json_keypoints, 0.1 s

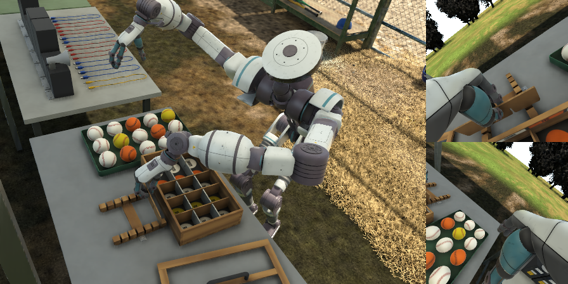R 533 -594 342, 1 0 -100, 99 -15 0, 119, tips 21 -14 152, 30 130 154, 6 130 155. L 855 -110 107, 1 1 -100, -94 33 0, 0, tips 21 -47 153, 34 -66 155, 9 -68 154. Base. Camera 1471 595 1170, -62 -44 -65, -65 75 11
{"right": {"points": [532.3, -593.8, 462.2, 464.3, -583.1, 341.9, 601.7, -604.0, 342.6], "thumb": [21.3, -13.6, 151.9], "index": [29.9, 129.6, 153.6], "middle": [5.8, 130.3, 154.5]}, "left": {"points": [853.9, -111.0, 226.7, 845.3, -107.0, 106.7, 864.2, -113.5, 106.8], "thumb": [21.5, -47.5, 152.7], "index": [34.1, -65.9, 154.9], "middle": [9.4, -67.7, 153.7]}, "base": [0.0, 0.0, 0.000]}

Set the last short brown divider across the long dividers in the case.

{"right": {"points": [531.9, -594.0, 462.4, 463.8, -583.3, 342.0, 601.2, -604.3, 342.8], "thumb": [21.2, -13.5, 151.9], "index": [30.0, 129.5, 153.6], "middle": [5.7, 130.2, 154.5]}, "left": {"points": [847.8, -113.0, 272.7, 839.1, -108.8, 152.7, 858.0, -115.3, 152.8], "thumb": [23.3, -62.7, 147.5], "index": [32.0, -57.6, 151.2], "middle": [8.7, -62.6, 151.4]}}
